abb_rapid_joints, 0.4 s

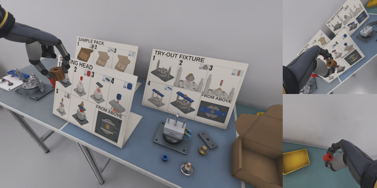R joints 97 79 -82 70 -116 75 -143, 529 -678 207, 0 0 -100, 70 -72 0, 24, tips 15 27 124, 23 66 125, 6 66 125, -10 43 56, -22 41 51. L joints 98 66 -57 111 98 -90 17, 465 270 332, 0 0 -100, -86 51 0, 25, tips 16 -25 124, 24 -66 125, 6 -66 125, -10 -43 56, -22 -42 51. Torso joints 671. Base. Camera 135 5 533, 77 5 -64, 6 -100 0
T_ROB_R: MoveAbsJ [97.1,78.9,-81.9,70.2,-116.0,74.6,-143.1], vmax, fine, tool0;
T_ROB_R: g_MoveTo 24.3;
T_ROB_R: Set_thumb [15.1,26.7,123.8];
T_ROB_R: Set_index [23.4,65.7,125.1];
T_ROB_R: Set_middle [6.2,66.4,124.6];
T_ROB_R: Set_ring [-10.3,43.1,55.7];
T_ROB_R: Set_little [-21.9,41.5,50.7];
T_ROB_L: MoveAbsJ [97.6,66.3,-57.1,110.9,97.5,-90.5,17.1], vmax, fine, tool0;
T_ROB_L: g_MoveTo 25.1;
T_ROB_L: Set_thumb [15.8,-25.4,124.1];
T_ROB_L: Set_index [24.0,-65.5,125.3];
T_ROB_L: Set_middle [6.0,-65.6,124.9];
T_ROB_L: Set_ring [-10.4,-42.9,56.0];
T_ROB_L: Set_little [-22.0,-41.9,50.9];
Set_torso [671.2];
Set_base [0.0,0.0,0.0];

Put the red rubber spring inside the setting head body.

T_ROB_R: MoveAbsJ [101.8,78.1,-88.4,85.7,-115.9,78.3,-131.3], vmax, fine, tool0;
T_ROB_R: g_MoveTo 9.8;
T_ROB_R: Set_thumb [16.1,38.4,120.5];
T_ROB_R: Set_index [22.5,59.1,123.4];
T_ROB_R: Set_middle [5.6,61.9,122.9];
T_ROB_R: Set_ring [-10.6,43.5,55.4];
T_ROB_R: Set_little [-21.3,41.0,51.5];
T_ROB_L: MoveAbsJ [97.7,66.2,-57.0,110.8,97.5,-90.5,17.1], vmax, fine, tool0;
T_ROB_L: g_MoveTo 10.2;
T_ROB_L: Set_thumb [15.8,-37.4,121.1];
T_ROB_L: Set_index [22.1,-58.5,123.3];
T_ROB_L: Set_middle [6.1,-60.1,123.3];
T_ROB_L: Set_ring [-10.2,-42.8,55.8];
T_ROB_L: Set_little [-21.6,-41.9,50.8];
